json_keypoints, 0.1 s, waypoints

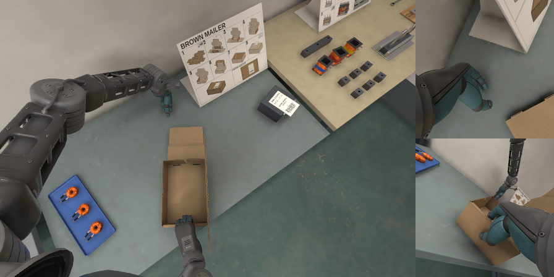R 151 88 830, 28 18 -94, 64 70 32, 3, tips 17 40 123, 21 60 125, 2 54 126, -13 52 121. L 544 387 810, -50 -27 -82, -72 -39 57, 30, tips 15 -24 125, 21 -70 126, 4 -69 125, -12 -70 122. Base. Head 26 69. Camera 210 25 1643, 33 16 -93, 44 -90 0
{"right": {"points": [118.2, 67.2, 943.3, 144.1, 80.4, 826.3, 158.6, 96.1, 833.4], "thumb": [17.2, 40.0, 122.6], "index": [21.4, 60.5, 125.2], "middle": [1.8, 54.5, 125.9], "ring": [-12.5, 51.9, 121.3]}, "left": {"points": [603.7, 418.8, 908.9, 525.7, 376.7, 824.2, 562.2, 396.4, 795.7], "thumb": [14.9, -24.2, 124.6], "index": [20.6, -69.6, 125.7], "middle": [4.0, -69.4, 125.1], "ring": [-12.2, -70.0, 121.8]}, "base": [0.0, 0.0, 0.000], "head": [0.452, 1.199]}

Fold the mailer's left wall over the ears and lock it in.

{"right": {"points": [109.8, 55.3, 939.6, 143.1, 77.3, 826.0, 154.2, 92.1, 833.8], "thumb": [16.5, 63.2, 112.4], "index": [20.2, 43.0, 117.8], "middle": [4.5, 41.5, 119.1], "ring": [-11.5, 48.4, 119.7]}, "left": {"points": [604.3, 418.5, 909.2, 525.9, 376.2, 824.8, 563.2, 396.4, 795.8], "thumb": [15.1, -24.3, 124.6]}}
